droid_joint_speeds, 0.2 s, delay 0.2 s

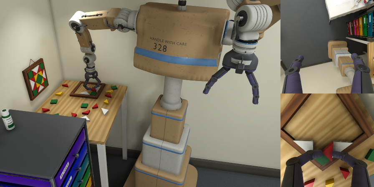R joints -25 86 -89 89 24 -3 -59, -80 -584 35, 0 0 -100, -84 54 0, 21, tips 0 -19 130, 0 19 131. L joints 137 22 -122 85 -84 44 -127, 409 257 480, 0 0 -100, 0 -100 0, 126, tips 0 75 146, 0 -74 147. Torso joints 655. Base. Camera 1058 190 840, -80 -29 -53, -36 93 3

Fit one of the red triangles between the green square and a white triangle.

[0.02, -0.05, 0.02, -0.06, -0.04, 0.00, 0.00, 0.95, 0.000, 0.000, 0.000, 0.000, 0.000, 0.000, 0.00, 0.00, 0.00, 0.00, 0.00, 0.00, 0.00, 0.00, 0.000, 0.000, 0.000, 0.000, 0.000, 0.000, 0.000, 0.000, 0.000, 0.00]
